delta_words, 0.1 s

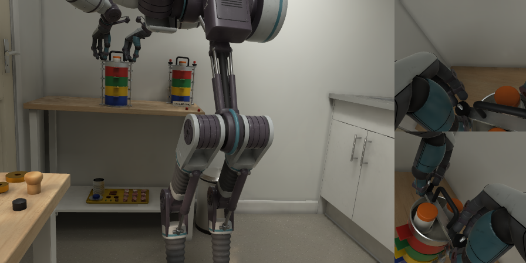R -353 -15 1752, -10 99 -3, -76 -6 65, 29, tips 21 34 153, 33 83 154, 9 83 155. L -499 -15 1724, 1 99 10, 76 6 -65, 29, tips 21 -34 154, 34 -82 155, 9 -83 155. Base. Camera 1023, 1 20 98, 100 -7 0

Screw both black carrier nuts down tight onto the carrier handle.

R right 0 tipaway 0 close 1t500500500i500500500m500498500 L right 1 tipaway 0 close 3t500497500i500502500m500503500 B500500500
